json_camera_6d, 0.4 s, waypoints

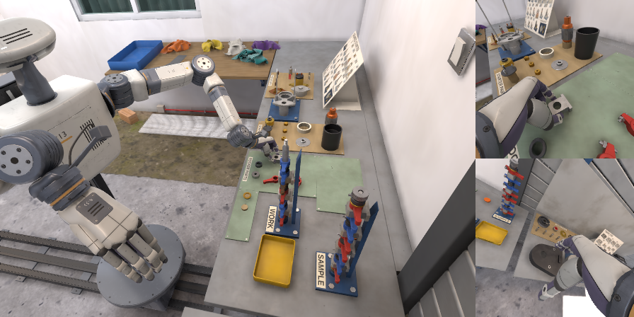R -183 158 491, 9 74 67, 87 27 -41, 96, tips 15 -12 123, 21 106 124, 4 106 125, -13 107 122, -28 104 102. L 165 -4 1202, 51 77 38, -48 62 -62, 15, tips 15 -26 124, 15 -67 125, 7 -45 62, -10 -42 56, -22 -41 51. Camera 833, -9 -74 -67
{"right": {"position": [-0.183, 0.158, 0.491], "rotation": [0.478, -0.620, 0.622, 0.874, 0.267, -0.406], "gripper": 0.096, "thumb": [0.015, -0.012, 0.123], "index": [0.021, 0.106, 0.124], "middle": [0.004, 0.106, 0.125], "ring": [-0.013, 0.107, 0.122], "little": [-0.028, 0.104, 0.102]}, "left": {"position": [0.165, -0.004, 1.202], "rotation": [0.712, -0.137, -0.688, -0.478, 0.623, -0.619], "gripper": 0.015, "thumb": [0.015, -0.026, 0.124], "index": [0.015, -0.067, 0.125], "middle": [0.007, -0.045, 0.062], "ring": [-0.010, -0.042, 0.056], "little": [-0.022, -0.041, 0.051]}}

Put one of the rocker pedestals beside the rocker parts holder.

{"right": {"position": [-0.183, 0.158, 0.491], "rotation": [0.478, -0.620, 0.622, 0.874, 0.267, -0.406], "gripper": 0.096, "thumb": [0.015, -0.012, 0.123], "index": [0.021, 0.106, 0.124], "middle": [0.004, 0.106, 0.125], "ring": [-0.013, 0.107, 0.122], "little": [-0.028, 0.104, 0.102]}, "left": {"position": [0.165, -0.004, 1.202], "rotation": [0.711, -0.137, -0.689, -0.479, 0.623, -0.618], "gripper": 0.030, "thumb": [0.015, -0.015, 0.124], "index": [0.015, -0.077, 0.125], "middle": [0.007, -0.044, 0.067], "ring": [-0.010, -0.041, 0.058], "little": [-0.022, -0.040, 0.054]}}
